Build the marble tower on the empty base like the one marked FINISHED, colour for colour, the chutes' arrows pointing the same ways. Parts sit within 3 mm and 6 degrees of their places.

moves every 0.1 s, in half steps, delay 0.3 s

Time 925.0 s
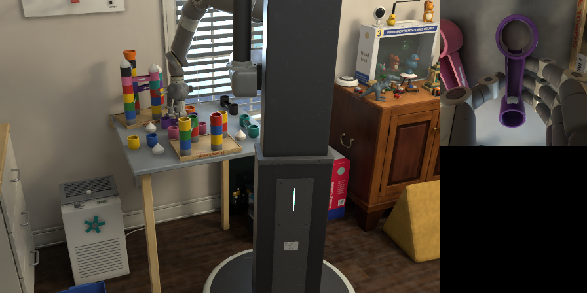C525 R449686734500600501466499594022t500477675i530522678m500522678r470523677e486544677

R508454490499470498500
R511454487498454499500
R513454486498442499500t500507498i500496499r500497500
R516458483500434500500t500506498m500496499
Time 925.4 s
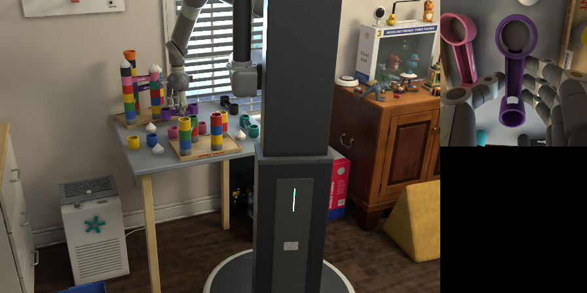C525 R450675732500600501454499589023t500476675i530522678m500522678r470523677e488534676

R519460478500432500500
R521462476500432500500i500497499
R522466475499432498500t500505499r500498499
R526470472499432498500
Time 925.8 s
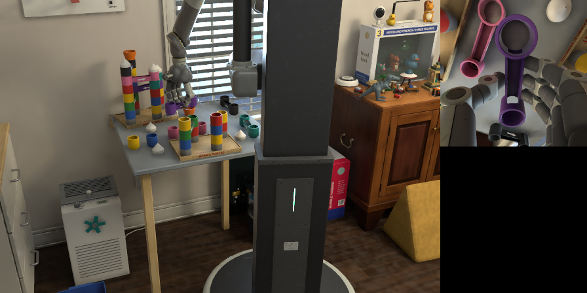C525 R453666728500600501418499557023t500476675i530522678m500522678r470523678e495523677

R525470471498432501500t500504499
R527472468498432501500m500497499
R529476468499432498500i500498499
R528480466499432498500
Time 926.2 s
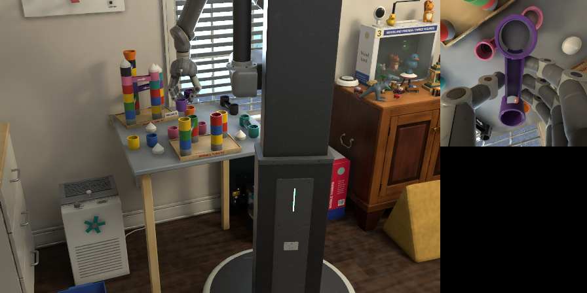C525 R458659722499600501400499508023t500476676i530522678m500522678r470523678e503513677

R528482466498432499500r500499500
R531484467498432501500
R532488465500434500500
R532490463500432500500
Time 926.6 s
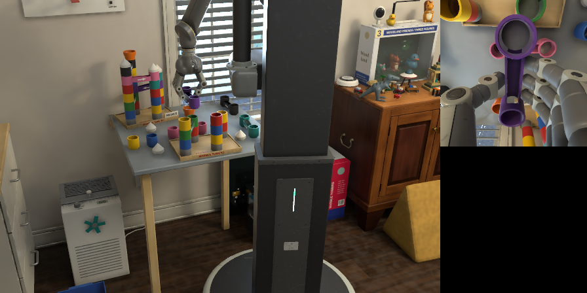C525 R465654715500600500410500456023t500476676i530522678m500522678r470523678e511506677

R532492463499432498500
R532494465499432498500
R530498465498432501500
R529500468498432501500
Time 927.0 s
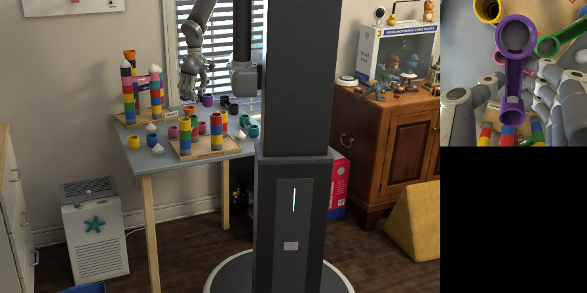C525 R472652707500600500444500417023t500476676i530522678m500523678r470523678e519501676

R527504470500434500500e518492499
R522506474500436500500
R519508476499440498500
R516510483499450498500
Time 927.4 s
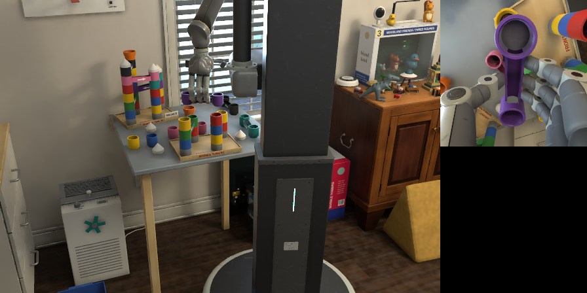C525 R478652700499600500493500400023t500476676i530522678m500523678r470523678e525499677

R511512487498464501500
R506512492500480500500
R503510495500492500500
R501506498
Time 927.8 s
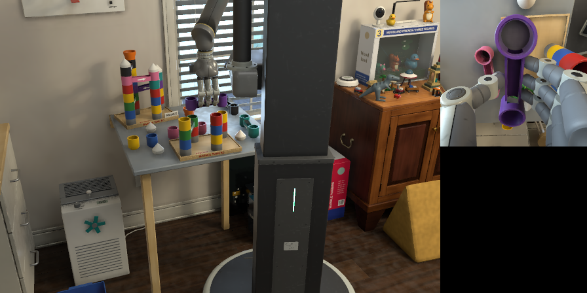C525 R481654696500600499531499405023t500476676i530522678m500523678r470523678e527499678

hold
hold
hold
R498508499
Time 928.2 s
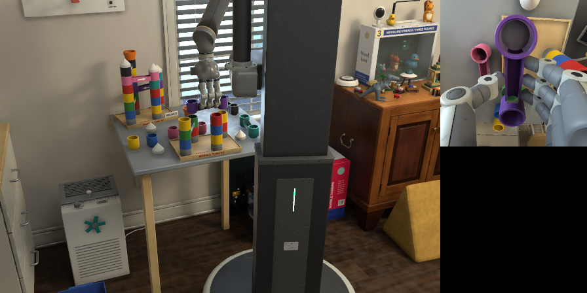C525 R482656695500600499535499406023t500476676i530522678m500523678r470523678e527500679

R498518499500502500500
R498522501
R500520500
R500518500
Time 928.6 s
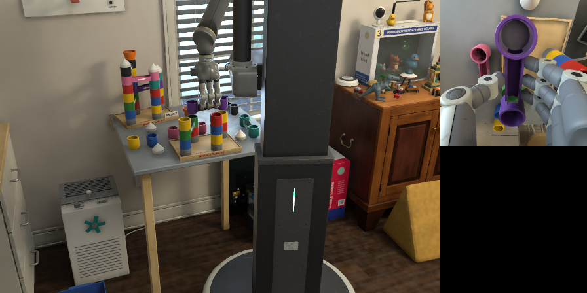C525 R482658695500600499534499406023t500476676i530522678m500523678r470523678e526502680

R500514500
R500510500
R500508500
hold
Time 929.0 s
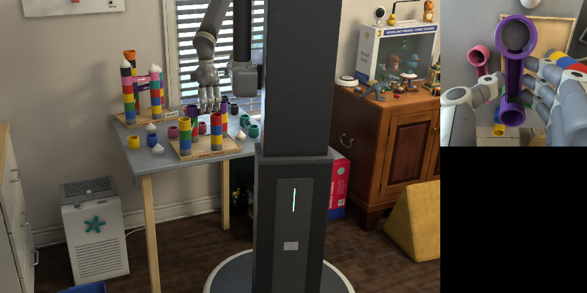C525 R481662695500600499534499406023t500476676i530522678m500523678r470523678e524504681

hold
Rt500503499m500498499r500498499
R500500500t500501500i500499500m500499500r500499500
Rt500499500i500501500m500501500r500501500
R500494500t500498500i500502500m500502500r500503500
R502472499t500496500i500504500m500504500r500504500
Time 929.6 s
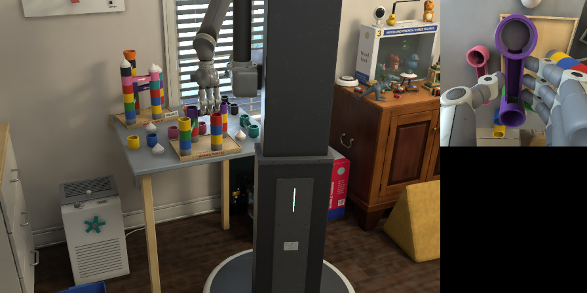C525 R481663695500600499534499406024t500476676i530523678m500523678r470523678e523505681

R506448498t500500499i500501500m500500499r500501500
R522430498501506498500t500495500i500505500m500504500r500504500
R539428498501516496500t500488500i500512500m500512500r500512500
R564446498500528494500t500485500i500514500m500514500r500513500
R588474497501540489500m500511500
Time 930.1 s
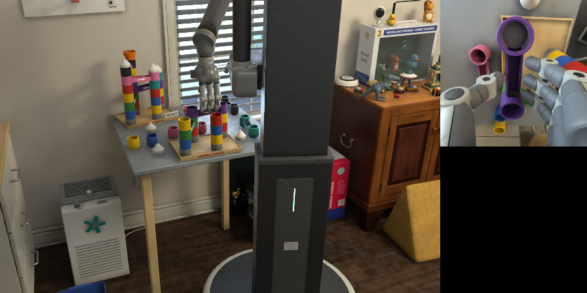C525 R482655695500600500533500406028t500473676i530525678m500525678r470526678e529497677

R598502497501546487500
R598520495499546488500
R598534495499546488500
R597542497499546488500
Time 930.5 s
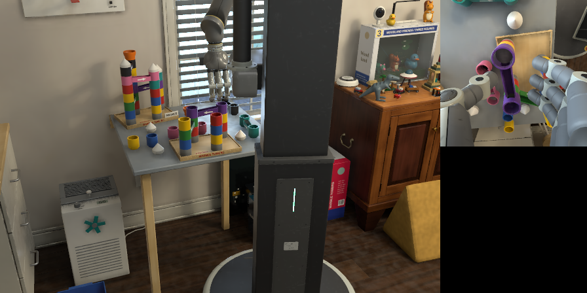C525 R498645695506600501509500400055t500460676i530539678m500538678r470539678e535489671

R592550496496548486500
R586556498496548486500
R582562499495546489500
R578566498495544489500
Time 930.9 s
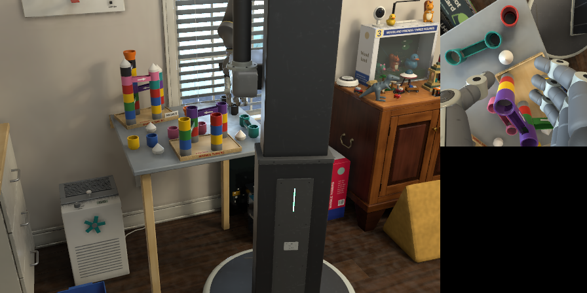C525 R520653694514599496474499404057t500458676i530540678m500539678r470539678e536493675

R566566499496542491500
R550562501496538491500e509560541
R533550500497524495500e502548531
R516536498499510498500
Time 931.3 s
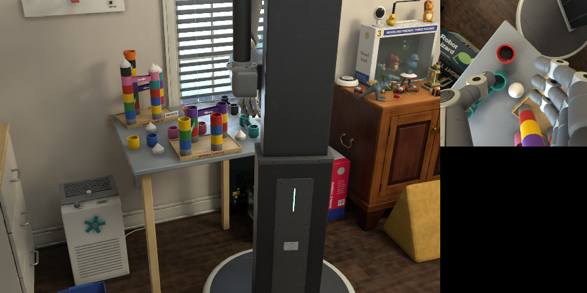C525 R538667693519597486442499419057t500458676i530540678m500539678r470539678e539506686

R504518499
R500504500500500500500
hold
hold
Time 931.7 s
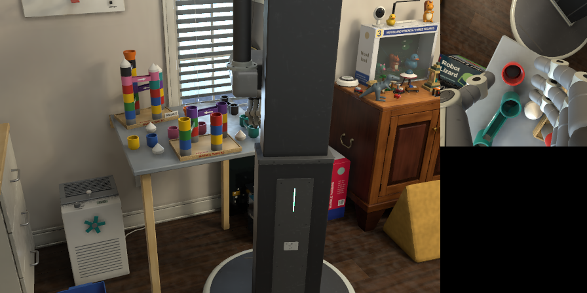C525 R544677693519596481430500429057t500458676i530540678m500539678r470539678e539514691

R498514501
R498530501
R500536500
R500534500
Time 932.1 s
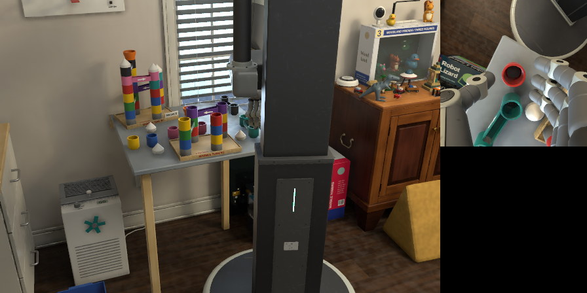C525 R544678693519596481430500429057t500458676i530540678m500539678r470539678e539515691

R502528499t500503500i500498500m500499500r500498500
R501520502i500497500m500497500r500497500
R500514500t500505500i500495500m500495500r500495500
R500508500t500505500i500495500r500495500
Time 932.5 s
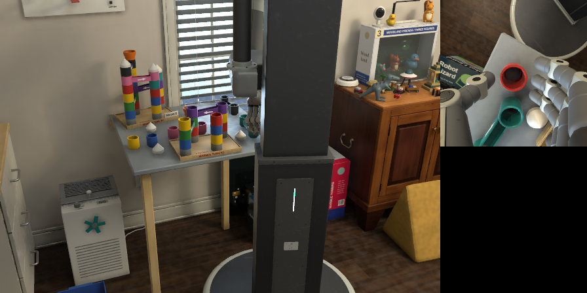C525 R544685693519596480430500429057t500458676i530540678m500539678r470539678e537521694

Rt500505500i500495500m500495500r500495500
Rt500505500i500495500m500495500r500495500
Ri500498500m500498500r500498500
Rt500510498i500495499m500496499r500495499
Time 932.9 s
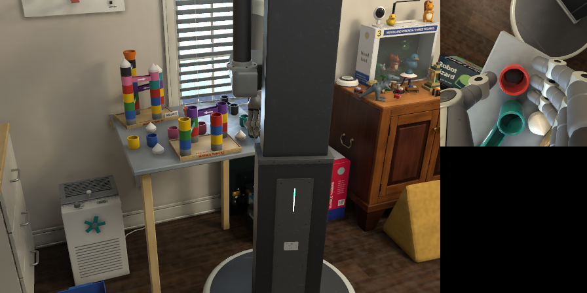C525 R544688693519596481430500429049t500463676i530535678m500535678r470535678e536523695

R500496500t500514496i500494498m500493498r500494498
R498474499t500511497
R495446497i500496499r500496499
R488420495500508500500t500504500i500499501m500491499r500499501
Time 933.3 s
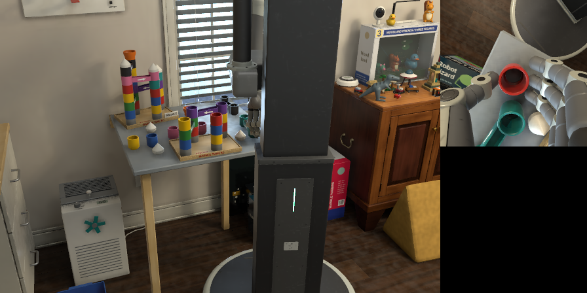C525 R544688693519596481430500429043t500467675i530530678m500534678r470530678e536523695

R479404491499516498500t500503500i500500501m500492499r500501501
R463404485500528500500t500501500i500502501
R446410477498540501500t500501500m500494499r500502500
R437420471498546501500t500501500i500503500r500502500
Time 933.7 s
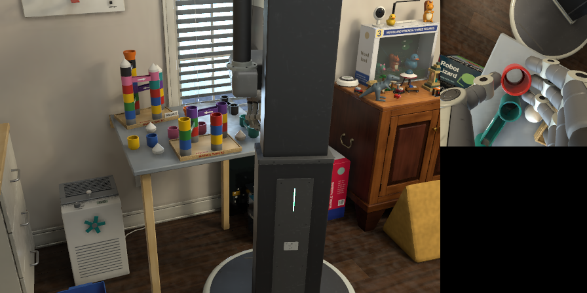C525 R542674693519596480427500432042t500469675i530526677m500535678r470526677e540508688

R428428469498548501500t500501500m500495499r500502500
R419440466498550501500t500501500r500502501
R412448463498550501500t500500499
R409456462498548501500
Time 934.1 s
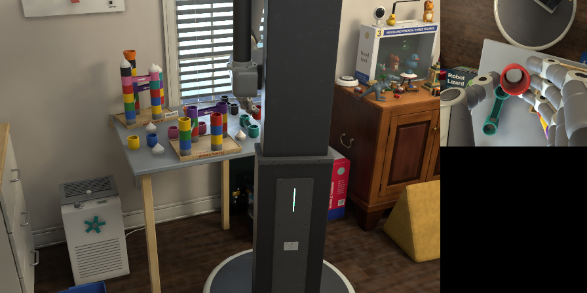C525 R530655687512596476410500456043t500467676i530528677m500534678r470528677e541494677

R406462459498548501500t500501500
R404470459498548501500t500504499m500495499r500499499
R402476460499548502500t500506499i500498500m500494499r500498499
R402482458499548502500
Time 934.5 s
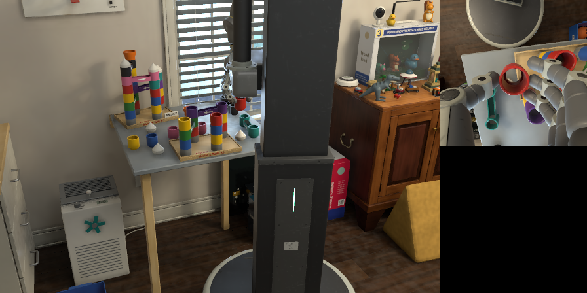C525 R510644679503596473400501491044t500466676i530529677m500533678r470530678e536487668

R402486458499548502500e459490471
R401492456499548502500m500495499e454494473
R402498458501548502500t500503499i500501500e455498477
R411504461501542502500
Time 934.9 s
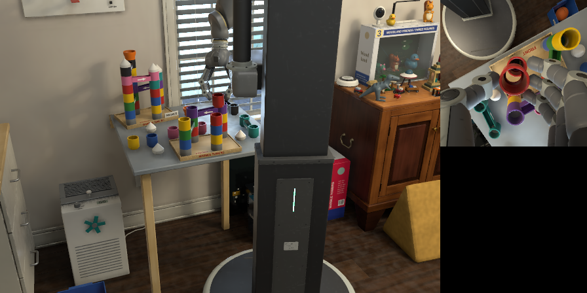C525 R489639670493596474404500528043t500467676i530528677m500533678r470528677e528484662

R423510467501534502500t500502499m500496499r500501500
R444518477501522502500t500502500
R467520486499510502500m500495499
R486512495t500504499m500494499r500499500
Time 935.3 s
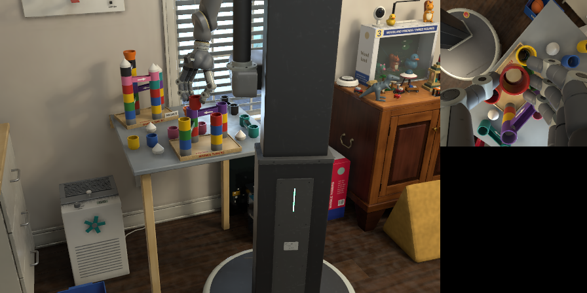C525 R468639661485596478418500558043t500467676i530528677m500533678r470528677e517484657

hold
R502500499500500500500t500504499r500499500
hold
R500500500
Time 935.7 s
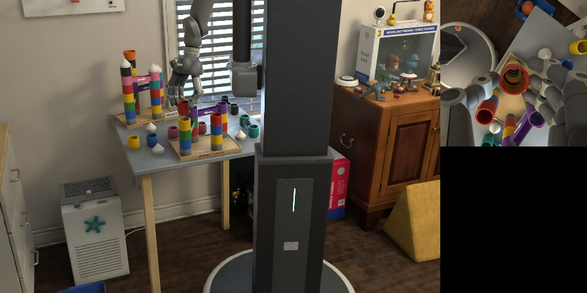C525 R462642658482596478423500564043t500467676i530528677m500533678r470528677e514487658

R500502500m500495499
R500510500502500501500t500503499r500501500
R502518499t500503500
R502520499
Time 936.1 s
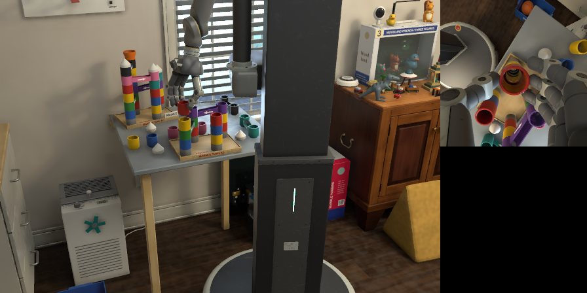C525 R462643658483596479423500564043t500467676i530528677m500533678r470528677e514487658

R500520500
R500518500
R500514500t500503499
R500512500t500502499m500496499
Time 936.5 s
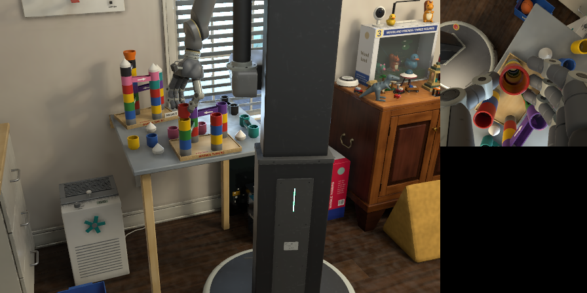C525 R462646658482596479423499564043t500467676i530528677m500533678r470529677e512490661

R502508499i500501500
R500504500
Rm500495499
Rt500504499i500499500r500499500
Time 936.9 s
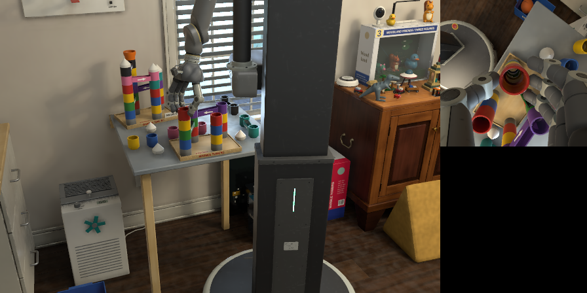C525 R462650658482596479423499564043t500466676i530528677m500533678r470529677e511492663

Rt500505499m500494499
Rt500504499m500496499
Rt500501500i500501500m500498500
R500498500t500499500i500502500m500501500r500502500
Rt500497500i500503500m500502500r500503500
R500496500t500496500i500504500m500503500r500505500
R498478501t500495500i500505500m500504500r500505500
R493460504t500494500i500508500m500505500r500508500
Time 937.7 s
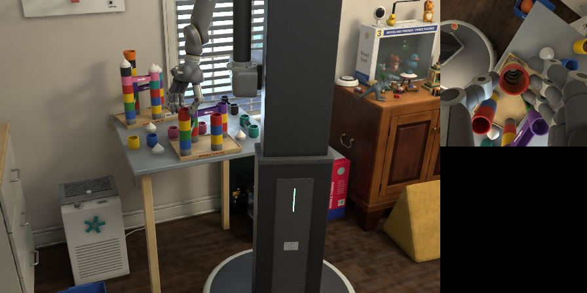C525 R462649658482596480423499564046t500465676i530530677m500534678r470529677e511492663

R470454520502506499500m500503500
R444460540503516497500m500502500
R423476553506530492500r500503500
R414494558508540490500i500501501r500502501
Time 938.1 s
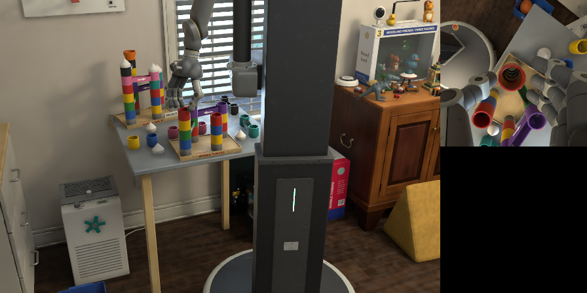C525 R459642660481596481424499565055t500460676i530537678m500539678r470537677e513487658

R412516558508546490500
R418536557508546490500
R426560550507546488500
R437576542507548488500
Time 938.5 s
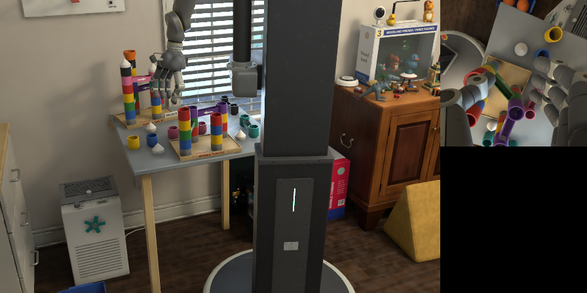C525 R441641673484598489445500584057t500459676i530539678m500539678r470540678e499491650

R450590532507548488500
R465598524505546488500
R479596516503544489500
R488588509503540489500
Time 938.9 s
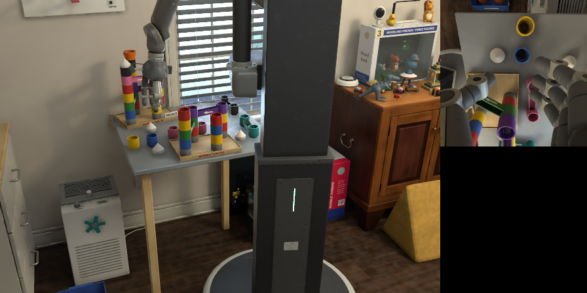C525 R427656682492600497478501598057t500459676i530539678m500539678r470540678e478508645

R497568503502526493500
R501546502501512498500
R502522501
hold
